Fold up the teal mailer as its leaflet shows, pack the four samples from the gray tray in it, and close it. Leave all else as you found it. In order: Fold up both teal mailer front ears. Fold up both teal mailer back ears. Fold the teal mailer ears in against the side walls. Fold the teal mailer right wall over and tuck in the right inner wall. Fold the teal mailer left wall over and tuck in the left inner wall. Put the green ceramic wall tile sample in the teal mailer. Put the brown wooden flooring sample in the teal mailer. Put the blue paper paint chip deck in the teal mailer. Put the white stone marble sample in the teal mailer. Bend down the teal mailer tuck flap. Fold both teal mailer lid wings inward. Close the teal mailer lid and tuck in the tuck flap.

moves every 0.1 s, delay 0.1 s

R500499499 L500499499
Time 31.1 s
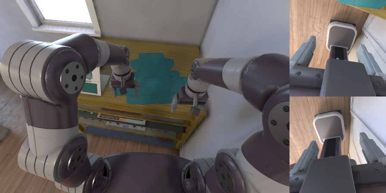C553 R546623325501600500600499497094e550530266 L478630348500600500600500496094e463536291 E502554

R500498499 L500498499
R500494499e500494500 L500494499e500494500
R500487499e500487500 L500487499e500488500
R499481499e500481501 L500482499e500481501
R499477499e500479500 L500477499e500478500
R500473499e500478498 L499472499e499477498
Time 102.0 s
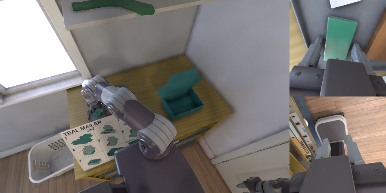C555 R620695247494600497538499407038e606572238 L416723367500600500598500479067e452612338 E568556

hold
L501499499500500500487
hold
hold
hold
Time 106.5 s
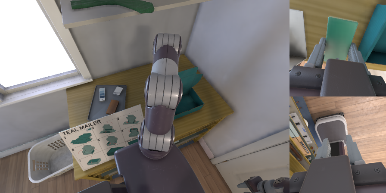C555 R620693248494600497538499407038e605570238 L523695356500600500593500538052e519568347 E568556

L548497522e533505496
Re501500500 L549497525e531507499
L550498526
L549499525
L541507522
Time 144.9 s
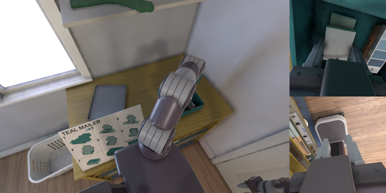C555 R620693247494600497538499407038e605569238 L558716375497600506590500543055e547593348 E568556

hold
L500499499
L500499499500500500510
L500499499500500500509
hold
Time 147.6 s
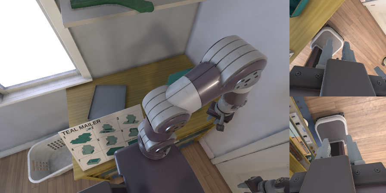C555 R620693248494600497538499407038e605569238 L588658321509599508580498441017e544545303 E568556

L525470455502525498493
L525471456502525498500
L524472458502524499497
L519477465502520499500
L514483473501515499495
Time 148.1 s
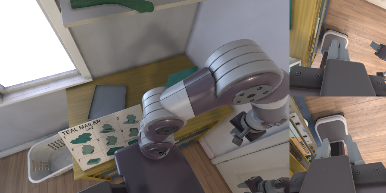C555 R620693248494600497538499407038e605569239 L601643300514599508548500412004e541540292 E568556

L507491485500508499500
hold
hold
hold
hold
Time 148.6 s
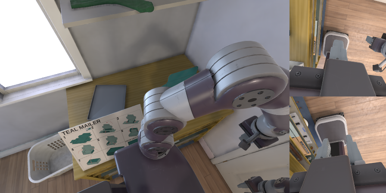C555 R620693248494600497538499407038e605569238 L604640295516598507539500408000e541540289 E568556

hold
L500500500
hold
hold
L498499500
hold
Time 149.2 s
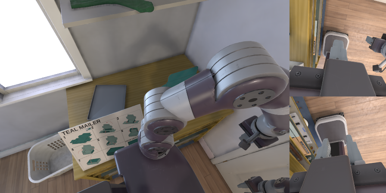C555 R620693248494600497538499407038e605569238 L605640295516598507539500408000e541540289 E568556

E499500
E484499
E457498
E423497
E391496
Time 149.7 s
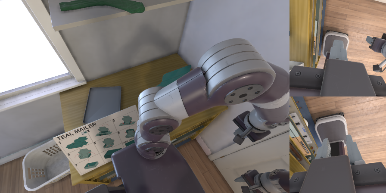C555 R618693258494600496546499411038e604569248 L598640304515598508547500412000e535540293 E563556

E366495
E352495
E351495
E364495
E388496
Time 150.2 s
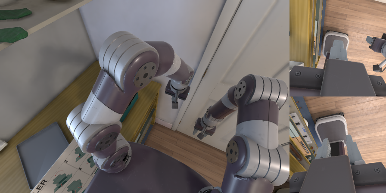C554 R574693327498600493593499462038e571569310 L530641349506598516593500463000e489540299 E522554

E421497
hold
hold
hold
hold
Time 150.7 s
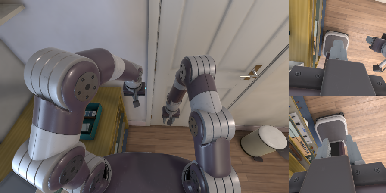C553 R538693346500600493600499496038e541569328 L489641351500598518600500497000e468540291 E502554

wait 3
B500499501
B502498506
B505496512
B508493520
B510490527
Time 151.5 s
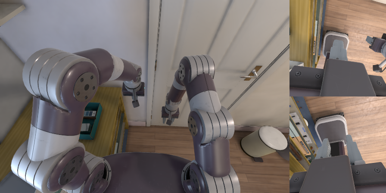C553 R538693346500600493600499496038e541569329 L489641351500598518600500497000e468540292 E502554

B513488534
B515486540
B518484546
B520481552
B523480558
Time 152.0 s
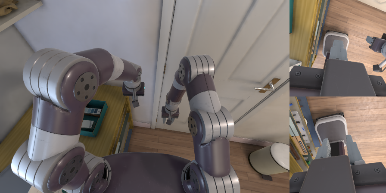C553 R538693346500600493600499496038e540569331 L489641351500598518600500497000e468540292 E502554

B524478564
B527477568
B528475573
B530474577
B531473580
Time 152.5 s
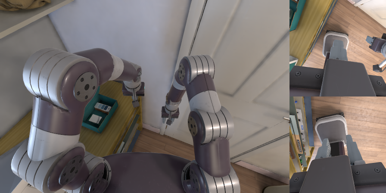C553 R538693346500600493600499496038e540569329 L489641351500598518600500497000e468540291 E502554

B533472583
B533471584
B534470586
B535471587
B535471588
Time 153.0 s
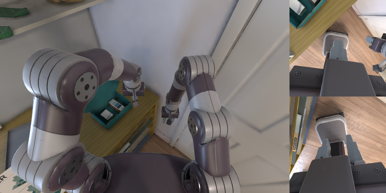C553 R538693346500600493600499496038e540569329 L489641351500598518600500497000e468540291 E502554

B535471588
B534471587
B534471586
B533471584
B532472581
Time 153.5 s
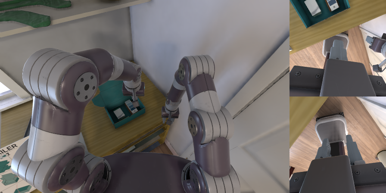C553 R538693346500600493600499496038e540569331 L489641351500598518600500497000e468540291 E502554

B531474578
B529475574
B527476570
B525477565
B523479560
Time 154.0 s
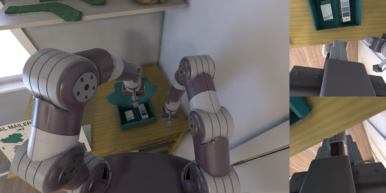C553 R538693345500600493600499496038e540569328 L489641351500598517600500497000e467540290 E502554

B521481555
B519483549
B517485543
B514487537
B511490530
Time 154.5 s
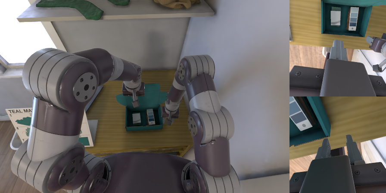C553 R538693345500600493600499496038e540569328 L489641351500598518600500497000e467540290 E502554

B509492523
B506494515
B503497508
hold
hold
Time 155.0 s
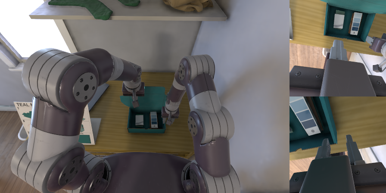C553 R538693345500600493600499496038e540569328 L489641351500598518600500497000e467540290 E502554

L499499499
hold
hold
hold
hold
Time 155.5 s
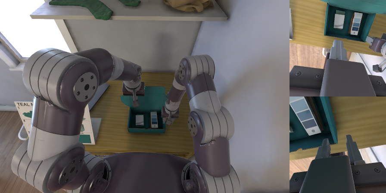C553 R538693346500600493600499496038e541569328 L489641351500598518600500497000e468540291 E502554

hold
R507496506502495502500
R516492516503488505503
R525488525504482507500
R531485531506477509505 L502499501
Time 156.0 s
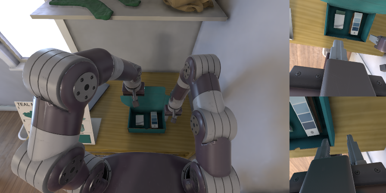C553 R543691350496600495600504507041e545569329 L489641351500598518600500497000e468540291 E502554

R535483535507474510500 L506499508
R535483536507473511506 L511500518
R531484538506474510500 L514501531
R526486541506476508504 L515501541500499500500
R515490545505480504500 L512503546
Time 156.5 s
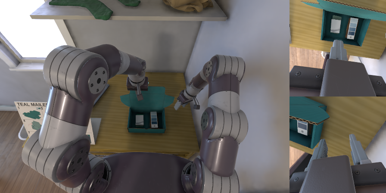C553 R560682372477597500581519555056e564571330 L494641364500599517600500498000e472545301 E502554

R503493547505485502500 L507504547
R494496539504490500500 L503503539
R491498528503493500500 L501502528
R492499514 L500500514
hold
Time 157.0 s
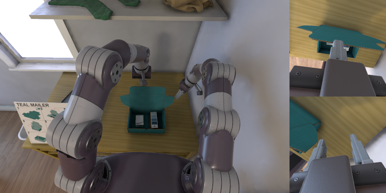C553 R560681388475597500570518569056e564581334 L497644380500599517600500498000e475553312 E502554

hold
hold
hold
hold
R499499500
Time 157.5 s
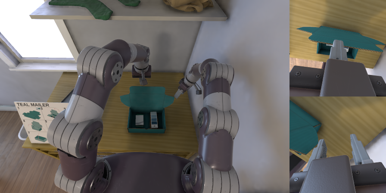C553 R560681389475597501570517569056e564582335 L497643381500598517600500498000e475554313 E502554

R499499501 L498499499
hold
R499499499
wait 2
L500506495
L500513492500501499500
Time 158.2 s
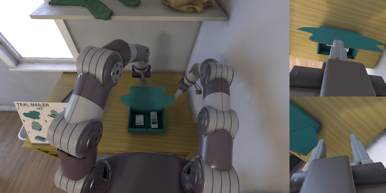C553 R559681390475597501570517569056e564582335 L496643381500598517600500498000e475554313 E502554

L500514492
L499511494
L499506494
L499505491
L499505487
